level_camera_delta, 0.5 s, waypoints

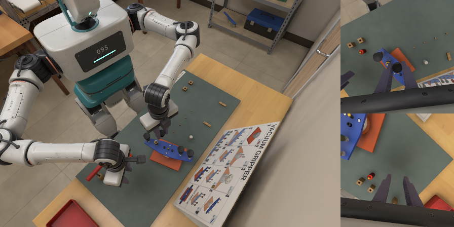R -180 765 181, 0 100 0, -14 0 -99, 36. L -46 710 334, 0 100 0, 80 0 60, 26. Base. Camera 863, -1 86 52, 100 2 0

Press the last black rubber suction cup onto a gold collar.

L475501480499500500474 B500500500
